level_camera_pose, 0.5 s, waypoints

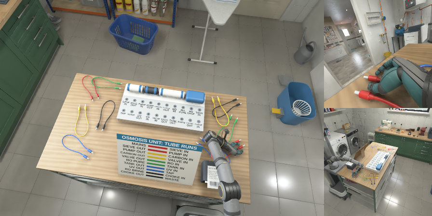R 496 1182 332, 81 50 31, 36 0 -93, 17, tips 14 18 104, 13 59 105, 5 36 63. Base. Camera 1191, 2 89 45, 100 -2 0
R624796333581550531536500407017t500500500i500500500m500500500 B500500500

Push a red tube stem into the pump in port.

R624796333581550531536500407011t499505500i499496500m501501499
